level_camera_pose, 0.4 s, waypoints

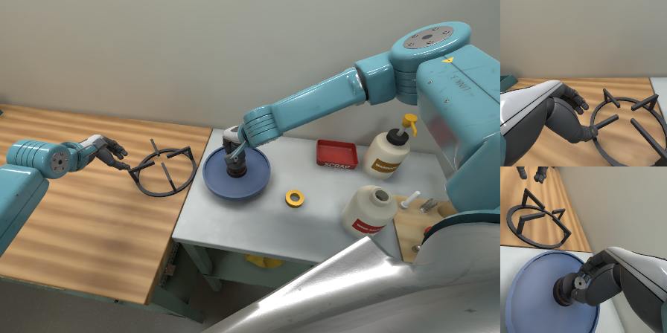R -41 510 430, 1 100 0, -53 0 85, 21, tips 15 28 124, 24 65 126, 6 64 125. L -355 494 409, 36 91 22, 51 0 -86, 37, tips 15 -21 124, 21 -72 125, 4 -73 125. Base. Head -28 52. Camera 607, 0 79 62, 100 0 0
R490628357501600500447500585021t500500500i500500500m500500500 L411623352536591522551500414037t500500500i500500500m500500500 B500500500 E500500

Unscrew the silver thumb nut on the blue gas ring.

R490628357500600499513501599027t500498500i500502500m500503500 L411624352537591522551500414036t500501500
